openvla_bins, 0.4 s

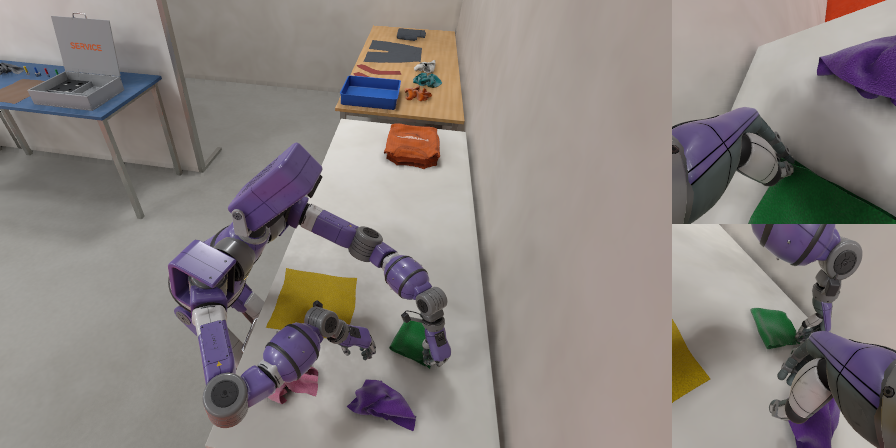R 58 379 1177, -2 75 66, 98 -11 16, 30, tips 15 25 124, 21 69 125, 4 70 126, -13 70 122. L 287 424 1237, -12 60 79, -44 -74 50, 0, tips 15 -43 123, 21 -53 126, 3 -49 124, -13 -53 122. Base. Camera 1956, 2 -75 -66

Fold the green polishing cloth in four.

128 128 128 128 128 128 80 128 128 128 128 128 128 128 128 128 128 128 128 128 128 129 114 133 123 99 127 142 130 128 117 129 129 119 127 129 122 126 128 128 128
